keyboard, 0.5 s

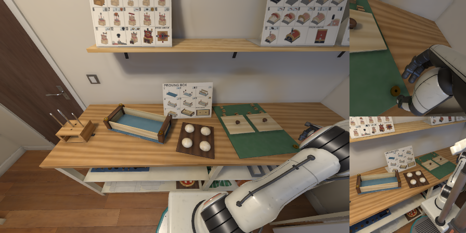R 846 659 435, 0 100 0, 70 0 72, 44, tips 21 34 176, 33 99 178, 9 99 178, -14 57 94, -30 55 84. Base. Head 0 44. Camera 1615, 0 69 72, 100 0 0

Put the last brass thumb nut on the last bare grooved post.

> a6 f29 w3
